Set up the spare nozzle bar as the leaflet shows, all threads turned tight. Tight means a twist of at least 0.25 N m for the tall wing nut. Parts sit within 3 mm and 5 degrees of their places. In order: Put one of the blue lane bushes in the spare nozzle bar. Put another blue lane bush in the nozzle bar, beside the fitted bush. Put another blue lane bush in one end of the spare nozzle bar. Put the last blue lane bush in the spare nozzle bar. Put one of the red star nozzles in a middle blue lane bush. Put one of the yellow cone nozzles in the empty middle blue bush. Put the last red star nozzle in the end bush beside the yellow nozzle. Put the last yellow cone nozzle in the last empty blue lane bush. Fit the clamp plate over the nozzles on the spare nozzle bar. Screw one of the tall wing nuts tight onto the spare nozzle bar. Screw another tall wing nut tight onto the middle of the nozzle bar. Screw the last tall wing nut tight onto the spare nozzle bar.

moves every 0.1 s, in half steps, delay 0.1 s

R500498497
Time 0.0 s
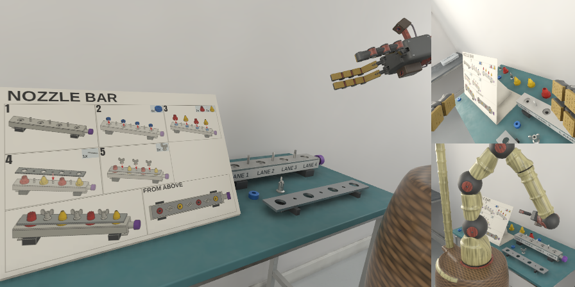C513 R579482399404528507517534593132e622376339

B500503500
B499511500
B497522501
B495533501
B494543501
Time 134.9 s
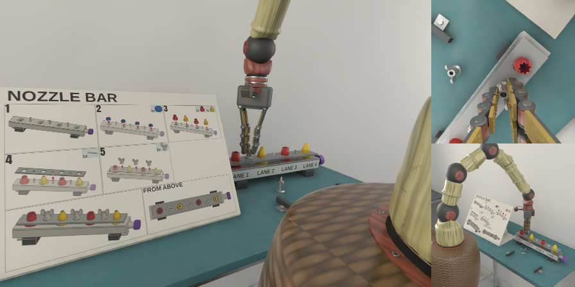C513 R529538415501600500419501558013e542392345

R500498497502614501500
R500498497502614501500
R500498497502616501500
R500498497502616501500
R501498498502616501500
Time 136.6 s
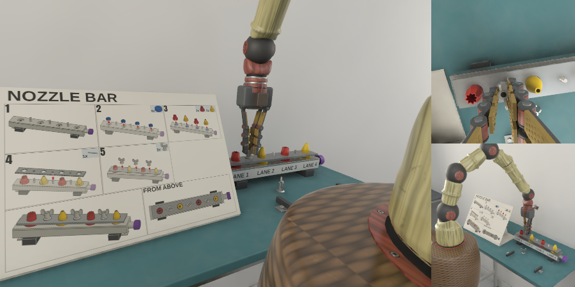C513 R529538415500600500594500533013e542392344

hold
R501498498
R501494498500498500500
R501468498500486500500
R501444498500468500500
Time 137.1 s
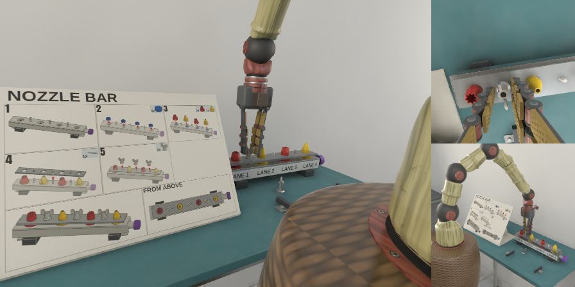C513 R529538415500600500594500534025e542392344

R501452498500436500500
R501480496500408500500
R501498498500396500500
R500498500500394500500
R501498498500392500500
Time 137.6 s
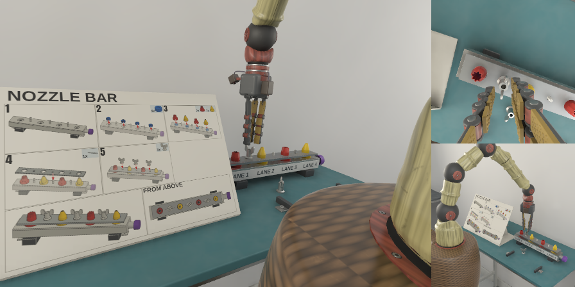C513 R529531415500600500549500587025e543389340

R501496496500392500500
R502496497500394500500
R501496498500394500500
R501498498500392500500
R501498498500392500500
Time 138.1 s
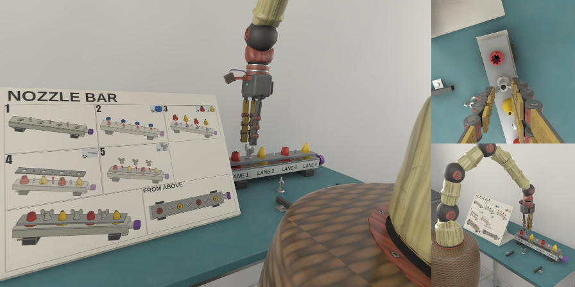C513 R529531415500600500465500594025e543389340

R501498498501394498500
R501496498501394498500
R500496497500392500500
R501496498500392500500
R501498498500394500500
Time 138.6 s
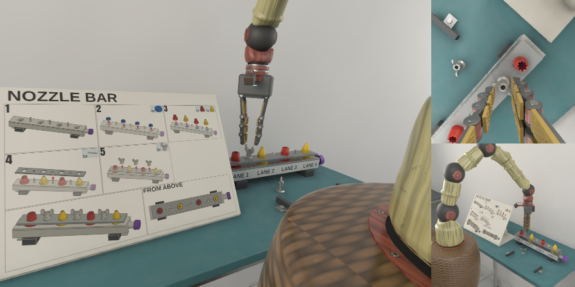C513 R529531415500600500401500515025e543389340

R501498498500394500500
R501496498501392498500
R501500498501400498500
R501516496500436500500
R501534498
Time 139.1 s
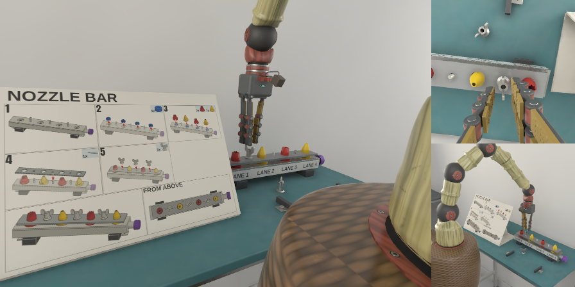C513 R529531415500600500428500431025e543389341

R501536498500496500500
R501526498
R501510498
hold
hold
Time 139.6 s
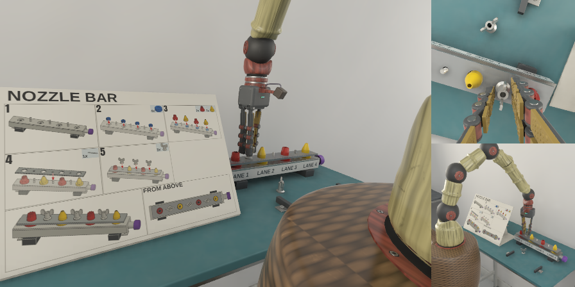C513 R529538415500600500431500427025e542392344

R500498497500504500483
R500498497500508500500
R501498498500516500500
R501496498500530500500
R501496498500560500500
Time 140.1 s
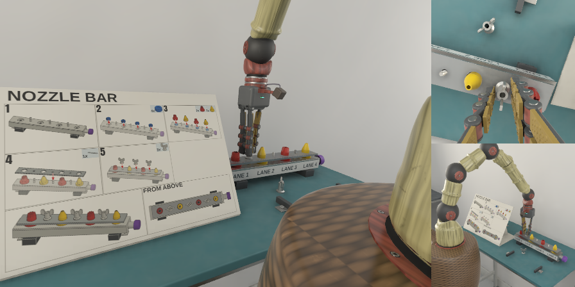C513 R529539415500600500425500434018e542392344

R500496497500590500500
R500498497500604500500
R500498497502606501500
R500498497502608501500
R500498497499608502500
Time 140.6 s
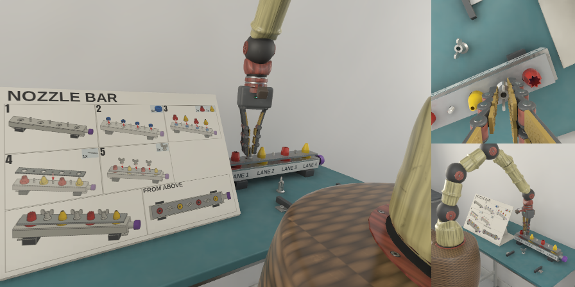C513 R529539415500600500400500500013e542393344

R500498497499608502500
R500498497502608501500
R500498497502608501500
R500498497502606501500
R498498499500606500500
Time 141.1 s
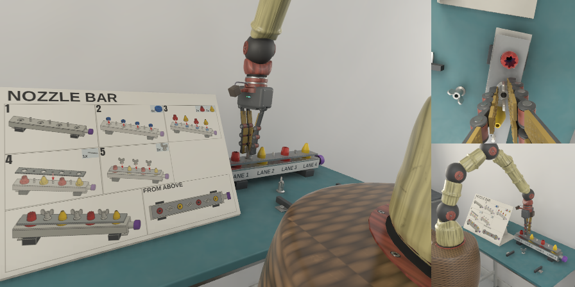C513 R529539415500600500444500583013e542393344

R500498500500608500500
R501498498502608501500
R501498498502608501500
R501498498502608501500
R501498498502608501500
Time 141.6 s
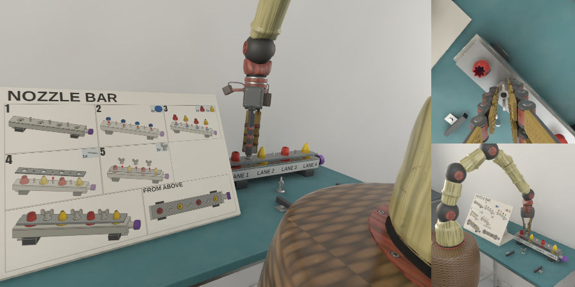C513 R529539415500600500536500593013e542393344

R501498498502606501500
R501498498500600500500
R501498498500564500500
R501498498500526500500
hold
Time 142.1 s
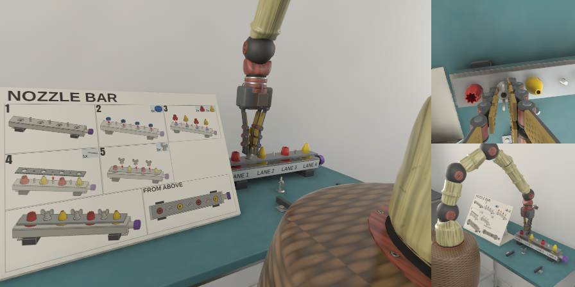C513 R529539415500600500594500533013e542393344

hold
R502498497500500500512
hold
hold
hold
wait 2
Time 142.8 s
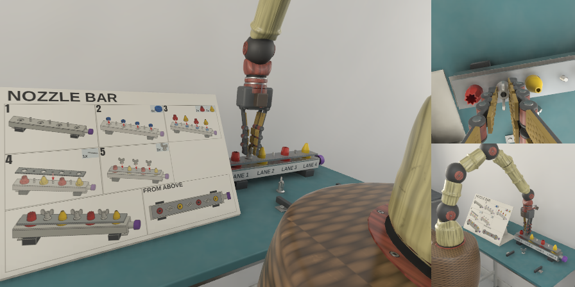C513 R529539414500600500595500532019e542393344

R500490500500496500500
R500466500500484500500
R500442500502468501500
R501452498500436500500
R501480496500408500500
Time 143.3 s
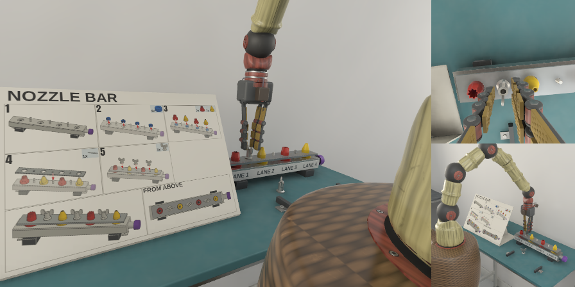C513 R529533415500600500590500543025e542390341

R501498498498394499500
R500500500498394499500
R501498498500392500500
R502496497500392500500
R502496497500392500500
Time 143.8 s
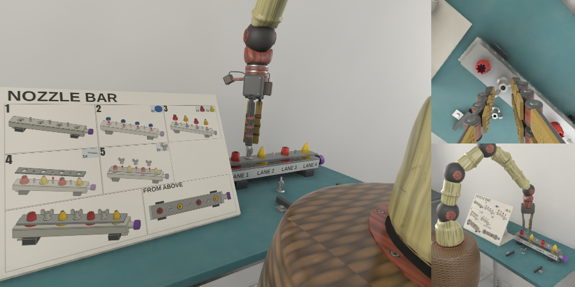C513 R529531415500600500522500597025e543389340

R501496498500392500500
R501498498500392500500
R501498498500392500500
R501498498500392500500
R501496498500392500500
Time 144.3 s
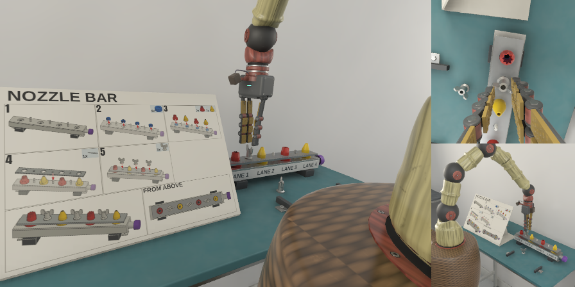C513 R529531415500600500432500573025e543389340

R501496498500392500500
R501496498500392500500
R501496498501392498500
R500498497501392498500
R500498497500392500500
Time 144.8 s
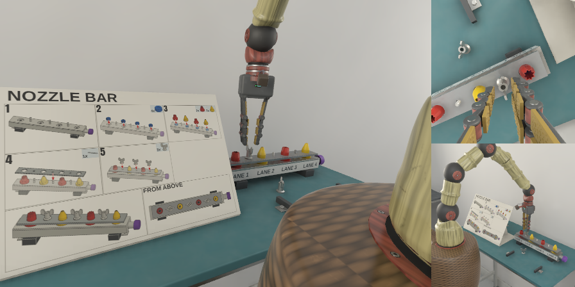C513 R529531415500600500401500485025e543389340

R501498498500392500500
R501496498500392500500
R501496498500392500500
R501496498500392500500
R501496498501392498500
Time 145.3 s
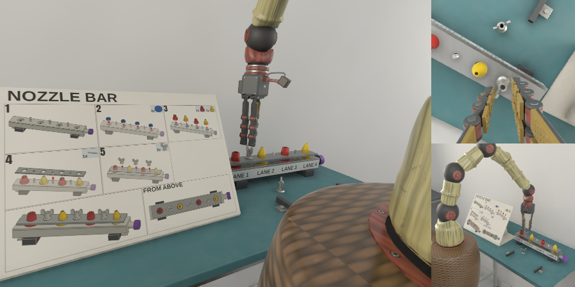C513 R529531415500600500466499406025e543389340

R501496498501392498500
R500498497500392500500
R501498498500392500500
R501498498500392500500
R501496498500392500500
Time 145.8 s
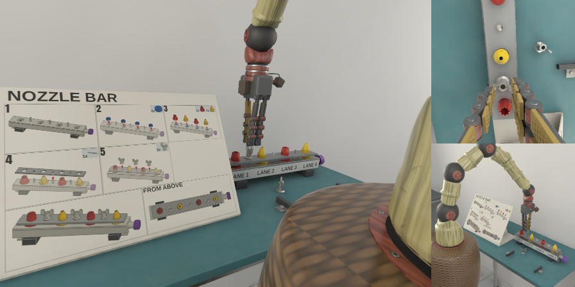C513 R529531415500600500551500414025e543389340

R501496498500392500500
R501496498500392500500
R501500498500400500500
R500516497500436500500
R500532497
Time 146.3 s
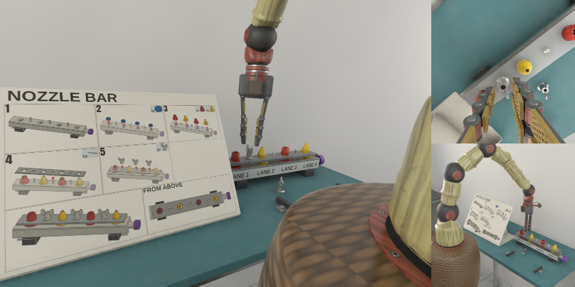C513 R529531415500600499600500492025e543389340

R502536497502496501500
R502528497
R502512497
hold
hold
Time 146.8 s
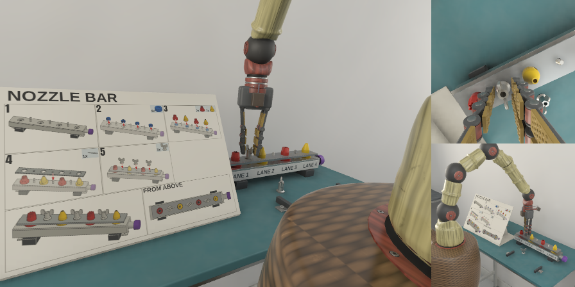C513 R529539415500600500600500503025e542393344

hold
R501498498500504500483
R501498498500508500500
R501498498500516500500
R501496498500530500500
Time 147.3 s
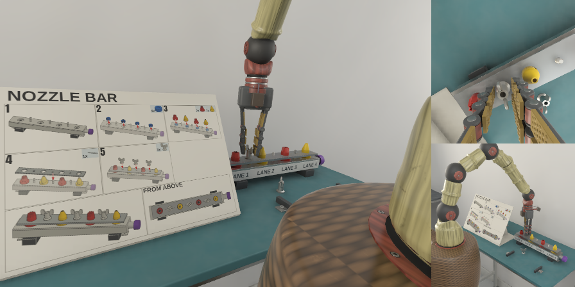C513 R529539415500600500600500500025e542393344

R500496497500562500500
R500496497500594500500
R500496500500610500500
R501496498500614500500
R502496497500614500500
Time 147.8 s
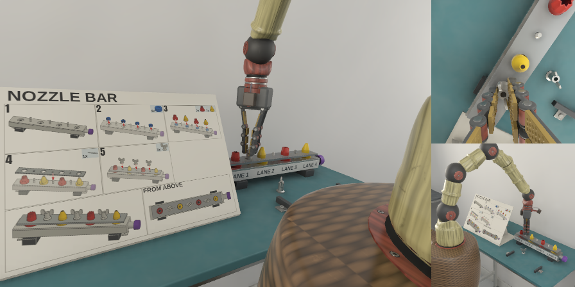C513 R529539415500600500581500442014e542393344

R502496497500612500500
R502496497499612502500
R502496497499614502500
R502496497499614502500
R501496496500614500500
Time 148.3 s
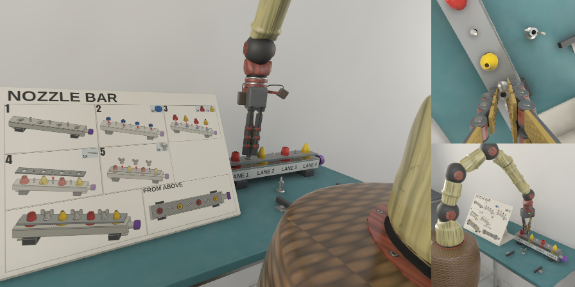C513 R529539415500600500493500400013e542393344

R501496496500614500500
R501496496499612502500
R501496496499612502500
R501496496499614502500
R501496496499614502500
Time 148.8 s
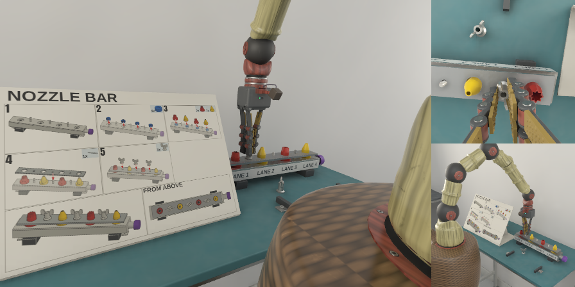C513 R529539415500600500411500454013e542393344

R501496496500614503500
R500496497502612501500
R500496497502612501500
R500496497499614502500
R500496497500614503500
